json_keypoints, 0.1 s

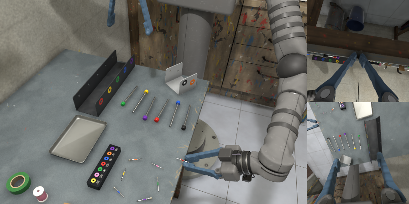R 400 -115 311, 0 0 -100, 2 -100 0, 124. L 599 187 0, 5 -87 -50, 100 6 0, 10. Camera 1042 263 686, -66 -30 -69, -42 91 0
{"right": {"points": [399.5, -115.3, 431.5, 398.1, -43.4, 311.4, 400.9, -187.3, 311.5]}, "left": {"points": [592.8, 290.9, 59.9, 614.2, 187.9, 0.1, 584.4, 186.1, 0.0]}}

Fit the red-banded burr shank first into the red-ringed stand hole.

{"right": {"points": [399.5, -115.4, 431.4, 398.2, -43.5, 311.4, 401.0, -187.5, 311.5]}, "left": {"points": [593.4, 289.2, 59.5, 609.6, 186.0, -0.5, 589.6, 184.8, -0.5]}}
